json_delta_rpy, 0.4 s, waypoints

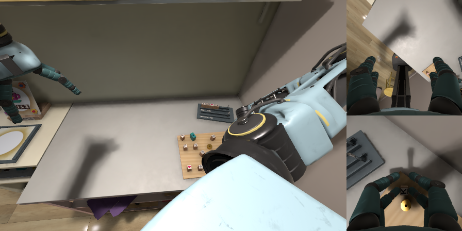R 121 -612 856, -4 -47 -88, -100 7 0, 17, tips 19 -16 131, 19 17 131, -19 16 131, -19 -17 131. L 513 -31 1225, 0 0 -100, 0 -100 0, 112, tips 19 66 131, 19 -66 131, -19 -66 131, -19 66 131. Base. Camera 105 -61 1459, 44 -48 -76, -74 -68 0

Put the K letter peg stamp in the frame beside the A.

{"right": {"position": {"x": -0.1, "y": 0.3, "z": -0.6}, "rotation": {"roll": -0.1, "pitch": 0.0, "yaw": 0.0}, "grip": 0.00, "thumb": {"thumb_x": 0.0, "thumb_y": 7.9, "thumb_z": -3.2}, "index": {"index_x": 0.0, "index_y": -13.2, "index_z": -5.2}, "middle": {"middle_x": 0.0, "middle_y": -13.5, "middle_z": -5.1}, "ring": {"ring_x": 0.0, "ring_y": 13.4, "ring_z": -5.0}}, "left": {"position": {"x": 0.1, "y": 0.0, "z": 0.0}}, "base": {"forward": 0.1, "left": 0.0, "turn_left": 0.0}}
